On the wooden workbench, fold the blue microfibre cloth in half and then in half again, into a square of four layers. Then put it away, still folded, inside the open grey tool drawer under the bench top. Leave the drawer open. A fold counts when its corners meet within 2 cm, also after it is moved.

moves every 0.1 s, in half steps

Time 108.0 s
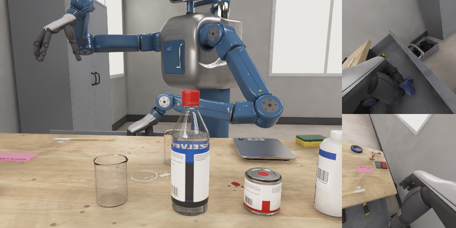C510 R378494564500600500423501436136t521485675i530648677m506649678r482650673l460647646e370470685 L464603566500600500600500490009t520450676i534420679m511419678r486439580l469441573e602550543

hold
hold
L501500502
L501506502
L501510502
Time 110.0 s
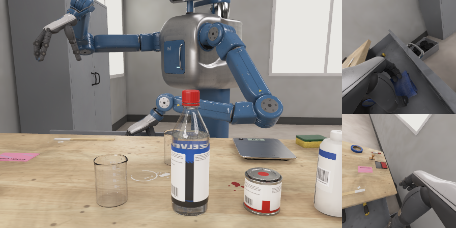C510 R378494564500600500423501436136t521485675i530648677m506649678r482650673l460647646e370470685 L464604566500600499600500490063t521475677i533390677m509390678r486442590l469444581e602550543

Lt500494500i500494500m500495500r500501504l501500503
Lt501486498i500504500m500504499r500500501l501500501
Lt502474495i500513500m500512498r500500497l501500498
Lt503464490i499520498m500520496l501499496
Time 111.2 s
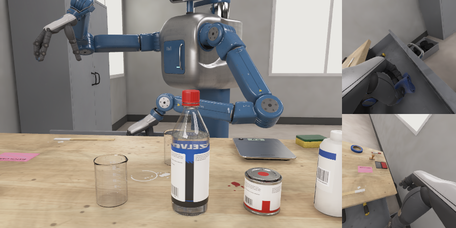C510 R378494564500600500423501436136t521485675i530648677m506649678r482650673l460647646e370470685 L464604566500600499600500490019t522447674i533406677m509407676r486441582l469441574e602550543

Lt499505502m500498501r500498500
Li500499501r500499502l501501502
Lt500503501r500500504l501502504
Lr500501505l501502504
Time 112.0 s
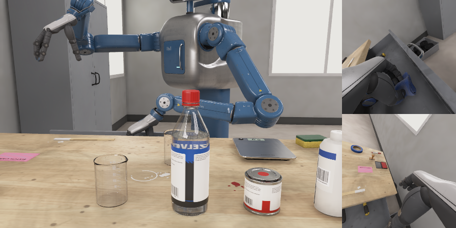C510 R378494564500600500423501436136t521485675i530648677m506649678r482650673l460647646e370470685 L464604566500600499600500490027t521454676i533405678m509405677r486442588l470444580e602550543

Lt500526501i501481501m500480501r500501504l500500502
Lt500530500i500478500m500478500r500501504l500500502
Li500483500m500482500l500500502
Li500489499m500488499r500500502l500500502
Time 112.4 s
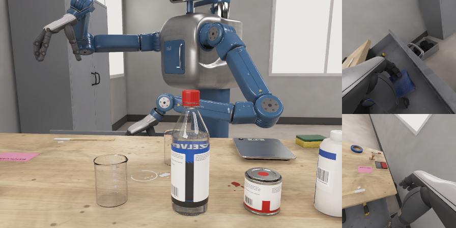C510 R378494564500600500423501436136t521485675i530648677m506649678r482650673l460647646e370470685 L464604566500600500600500490080t521484677i534382678m509382678r486443592l469444582e603550543

Lt500503500i500493499m500493500
Lm500496500l501501502
Li500499500
Li500501500m500501500
L501496502i500502500
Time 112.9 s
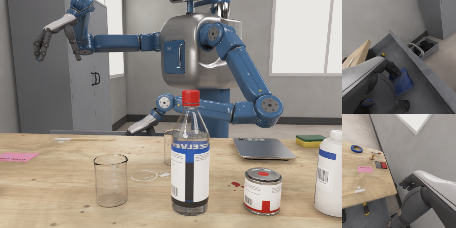C510 R378494564500600500423501436136t521485675i530648677m506649678r482650673l460647646e370470685 L464604566500600499600500490090t521487677i534376677m509376678r486443594l470445585e603550543

Li500503500m500502500
Li500503501m500503501
Li500503501
L501496502m500503500
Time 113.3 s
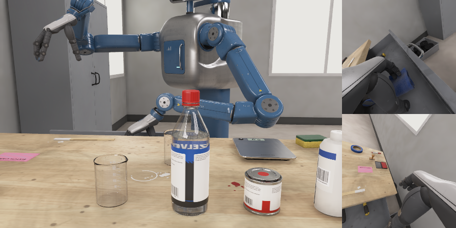C510 R378494564500600500423501436136t521485675i530648677m506649678r482650673l460647646e370470685 L464603566500600499600500490087t521487677i534379678m509378678r486443594l470445585e602550543

L501494502i500502500
L501492502i500502500
L501490502i500501500
L501486502
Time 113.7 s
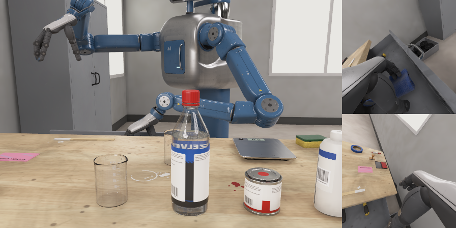C510 R378494564500600500423501436136t521485675i530648677m506649678r482650673l460647646e370470685 L464603566500600499600500490085t521487677i534381678m509380678r486443594l470445585e602550543

L501482502
L501476502
L501470502
L501466504
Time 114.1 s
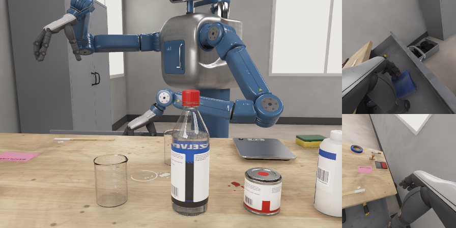C510 R378494564500600500423501436136t521485675i530648677m506649678r482650673l460647646e370470685 L464599566500600499600500491085t521487677i534381678m509380678r486443594l470445585e602549541

L501466504
L501472502
hold
L501494502
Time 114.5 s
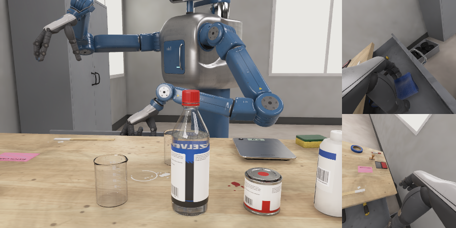C510 R378494564500600500423501436136t521485675i530648677m506649678r482650673l460647646e370470685 L464593566500600499600500490085t521487677i534381678m509380678r486443594l470445585e601548540

hold
hold
L501474502
L501448502
L499422503
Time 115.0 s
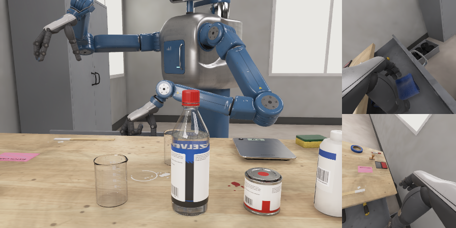C510 R378494564500600500423501436136t521485675i530648677m506649678r482650673l460647646e370470685 L464589566500600499600500490085t521487677i534381678m509380678r486443594l470445585e600547538

L501412504
L501408502
L501412502
L501424502
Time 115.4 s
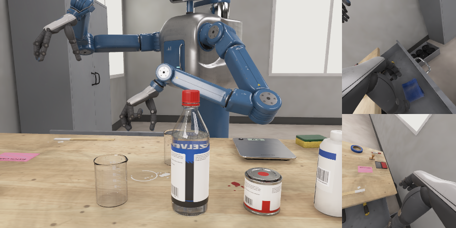C510 R378494564500600500423501436136t521485675i530648677m506649678r482650673l460647646e370470685 L464570566500600499600500491085t521487677i534381678m509380678r486443594l470445585e595543532

L501438502
L501464502
hold
hold
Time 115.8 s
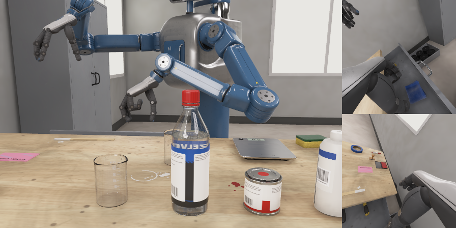C510 R378494564500600500423501436136t521485675i530648677m506649678r482650673l460647646e370470685 L464562566500600499600500490085t521487677i534381678m509380678r486443594l470445585e591541529

hold
hold
hold
hold
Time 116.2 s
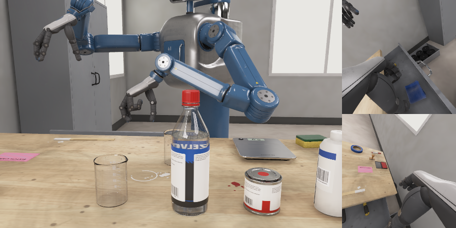C510 R378494564500600500423501436136t521485675i530648677m506649678r482650673l460647646e370470685 L464562566500600499600500490085t521487677i534381678m509380678r486443594l470445585e591541529

hold
hold
hold
hold
